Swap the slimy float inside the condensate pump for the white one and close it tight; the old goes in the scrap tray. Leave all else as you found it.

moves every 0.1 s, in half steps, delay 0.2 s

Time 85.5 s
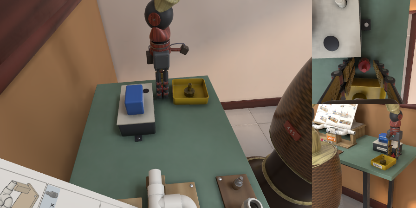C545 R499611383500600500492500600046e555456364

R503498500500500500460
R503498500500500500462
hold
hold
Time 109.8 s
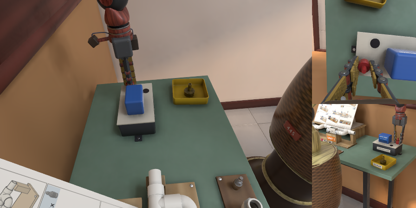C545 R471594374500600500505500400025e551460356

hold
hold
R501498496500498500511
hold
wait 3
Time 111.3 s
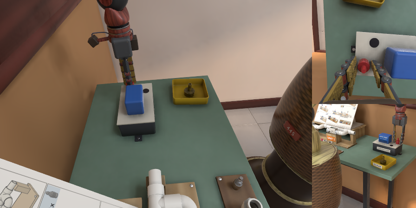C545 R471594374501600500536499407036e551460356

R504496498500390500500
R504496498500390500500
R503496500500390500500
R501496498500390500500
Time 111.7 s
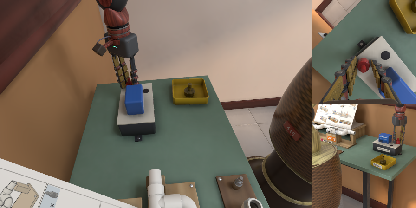C545 R471594374501600500592499460036e551460356

R501496498500390500500
R501496498500390500500
R503496500500390500500
R504496498500390500500
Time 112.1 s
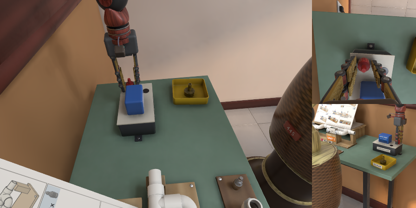C545 R471594374500600500593500536036e551460355

R504496498500390500500
R503496497500388500500
R501496498500388500500
R501496498500390500500
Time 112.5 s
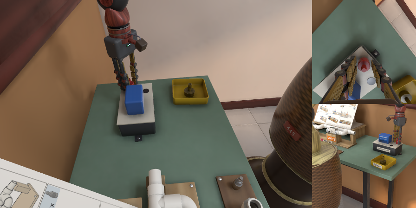C545 R471594374500600500541500591036e551460355

R501496498500390500500
R501496498500390500500
R503496500500390500500
R504496498500390500500
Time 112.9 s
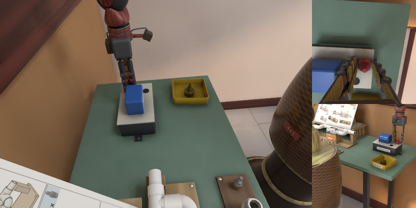C545 R471594374500600500465500593036e551460356

R504496498502390501500
R503496497502390501500
R501496498500390500500
R501496498500390500500
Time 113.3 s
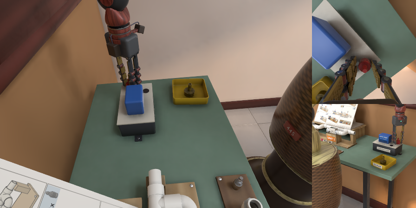C545 R471594374499600500409499542036e551460356

R501496498500390500500
R504496498500414500500
R504496498500454500500
hold
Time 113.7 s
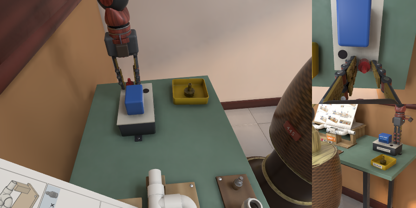C545 R471594374500600500404500471036e551460356

R501496498
hold
R501496498500500500463
hold
Re490502499
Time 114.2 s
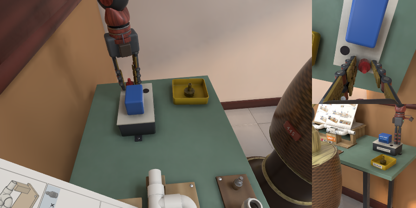C545 R471594374500600499406500465036e551460356

hold
hold
hold
hold
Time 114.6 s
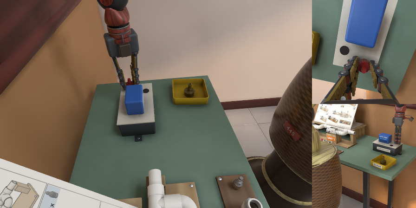C545 R471594374500600499406499465026e551460356

hold
R504496498500524500500
R504496498500564500500
R504496498500596500500
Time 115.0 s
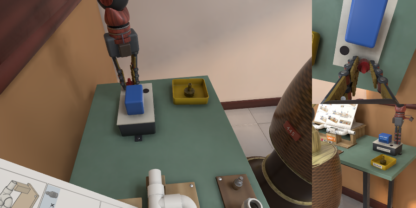C545 R471594374499600499405499470026e551459356

R504496498500608500500
R506496500500610500500
R506496500500610500500
R507496498500610500500
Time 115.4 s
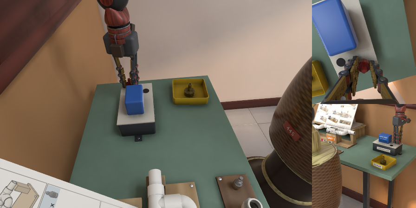C545 R470594374499600500408499539025e551459356

R507496498500608500500
R507496498500608500500
R507496498500610500500
R508496497500610500500
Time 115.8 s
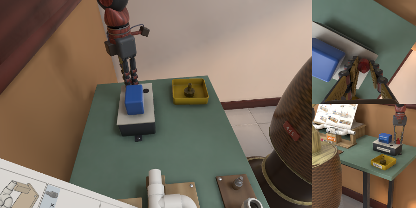C545 R470594374499600500460499592025e551459356

R508496497500610500500
R507496495500610500500
R507496495498610499500
R507496495498610499500
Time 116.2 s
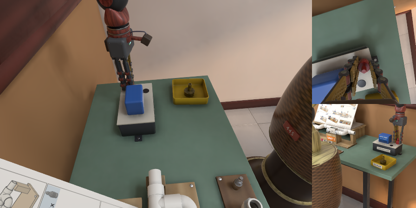C545 R470594374500600501535499594025e551459355

R507496495500608500500
R507496495500608500500
R505496494499610502500
R505496494499610502500
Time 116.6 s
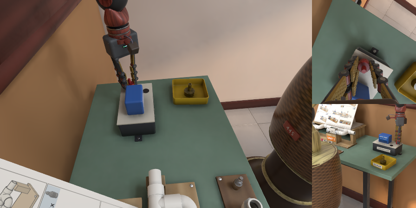C545 R470594375500600501590499543025e551460355

R505496494499610502500
R505496494499594502500
R504496495499570502500
R502496494499550502500
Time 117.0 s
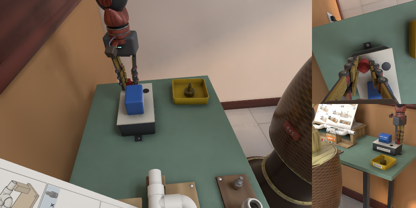C545 R471594375501600500596499472025e551460356

R502496494499542502500
R502496494499540502500
R502496494499540502500
R504496495499532502500
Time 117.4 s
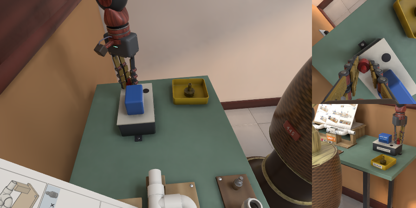C545 R471594374501600500582499443026e551460356

R504496495502518501500
R505496497502508501500
hold
hold
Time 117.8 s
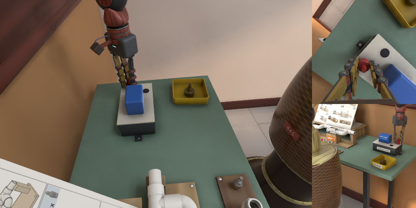C545 R471594374501600500574499433025e551460356

R505496497500502500534
R505494497
hold
R505490497
R501480498
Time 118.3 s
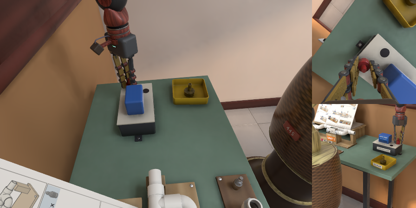C545 R471594374501600500573499432029e551460356

R500468500
R501452498502500504500
R505440497502500510500
R510438495503500518500
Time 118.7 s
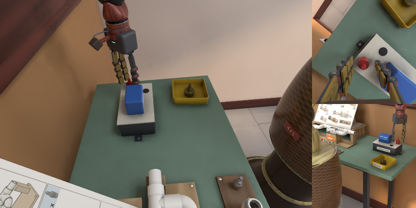C545 R471589374500600500573500432060e553457355

R517450496505500525500
R520466496506500529500
R521474494508500533500
R522478493508500536500
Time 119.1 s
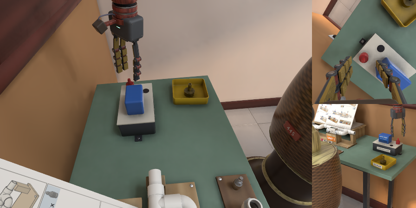C545 R473579374484599503572514432059e564445353

R522478493508500536500
R522476493508500536500
R524476494508500536500
R524478494507500538500
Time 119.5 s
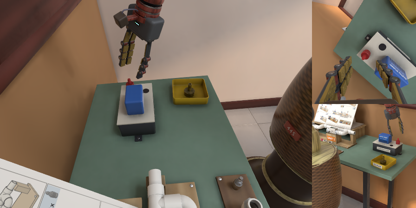C545 R477576372459591509565536434059e576437350

R524478494507500538500
R524478494507500538500
R524478497508500536500
R522480496508500533500
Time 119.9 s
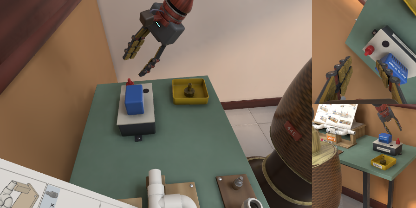C545 R482571371437576514553556436059e585434348

R520480496508500531500
R515484498506500524500
R511490499502500515500
R506494500
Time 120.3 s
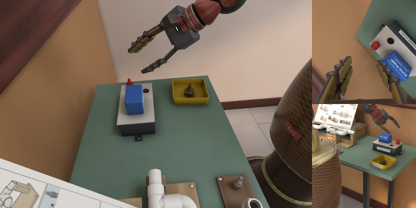C545 R486568370422560518540569440059e588435347

R503496500500500503500
hold
hold
hold
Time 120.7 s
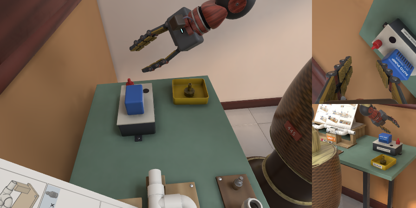C545 R486568370420558518537571440059e588436347

hold
R500498500
hold
R502498501
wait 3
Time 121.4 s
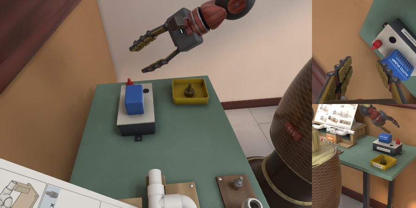C545 R486568370420558518537571440059e588436347

hold
hold
hold
hold
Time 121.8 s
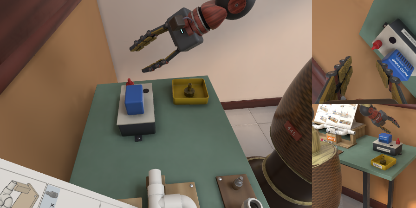C545 R486568370420558518537571440059e588436347

hold
hold
hold
hold
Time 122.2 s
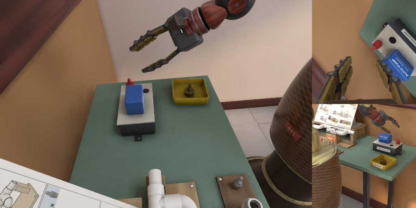C545 R486568370420558518537571440059e588436347

done
